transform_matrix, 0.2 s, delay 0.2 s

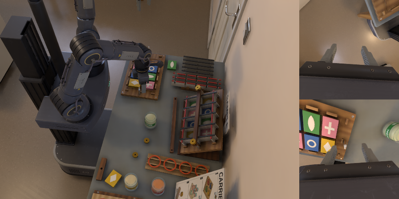R 370 -1 114, 1 -5 -100, 30 -95 5, 65. L 321 473 223, 0 0 -100, -64 -77 1, 65. Base. Camera 482 -830 1245, -5 55 -83, 99 11 1
right matrix: 0.954 0.300 0.009 0.370 0.300 -0.953 -0.047 -0.001 -0.005 0.048 -0.999 0.114; gripper: 0.065
left matrix: 0.769 -0.639 -0.003 0.321 -0.639 -0.769 -0.005 0.473 0.001 0.006 -1.000 0.223; gripper: 0.065
base: 0.000 0.000 0.000

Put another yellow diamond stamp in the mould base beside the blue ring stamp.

right matrix: 0.886 0.463 0.015 0.353 0.464 -0.885 -0.033 -0.107 -0.002 0.036 -0.999 0.114
left matrix: 0.769 -0.639 -0.003 0.321 -0.639 -0.769 -0.004 0.473 0.000 0.005 -1.000 0.223
